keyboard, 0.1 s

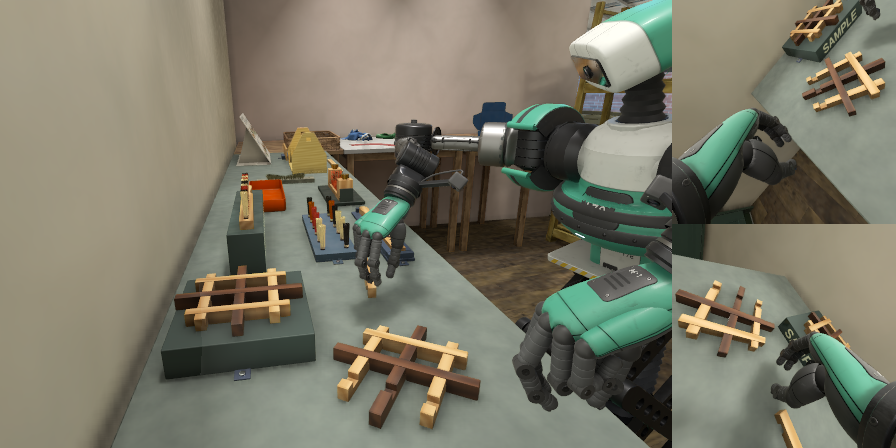R 78 316 669, -3 100 -7, -74 -7 -67, 29, tips 15 25 125, 24 69 125, 7 69 126, -10 40 66, -22 39 59. L 212 267 309, 1 100 0, 99 0 -15, 27, tips 15 -26 124, 24 -68 125, 6 -68 125, -10 -40 66, -21 -39 60. Base. Camera 396, 0 31 95, 100 1 0

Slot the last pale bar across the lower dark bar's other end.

R> a2 r1 w14 e3 x1
